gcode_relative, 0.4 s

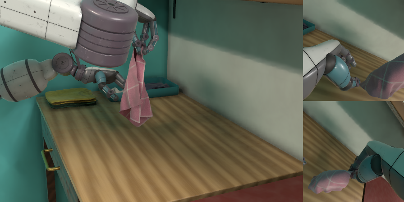R 633 11 331, 1 -18 -98, 100 9 -1, 0, tips 18 53 153, 31 61 154, 6 65 154. L 599 160 135, 36 -77 -53, -91 -42 -1, 37, tips 22 -29 153, 30 -87 154, 6 -86 155. Base. Camera 288 -1158 543, 30 91 -30, 95 -31 1

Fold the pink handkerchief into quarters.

T1 G91 G1 X0.0 Y0.0 Z0.0 A0.0 B0.0 C0.0 S0.3
